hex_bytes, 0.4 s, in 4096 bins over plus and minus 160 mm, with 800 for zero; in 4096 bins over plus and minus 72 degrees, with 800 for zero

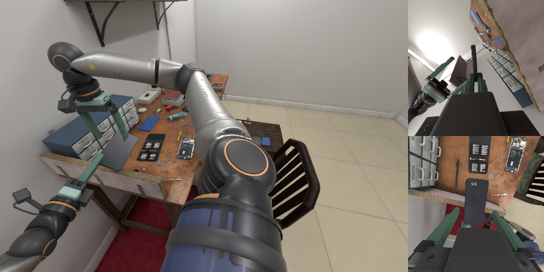R -298 329 387, 5 100 0, 100 -5 -6, 80. L -327 373 322, 7 0 100, -53 85 4, 7. Camera 591, 0 65 76, 100 0 0

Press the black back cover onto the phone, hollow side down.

8037E59357D17F97FE0168238C27F9803802502FFF
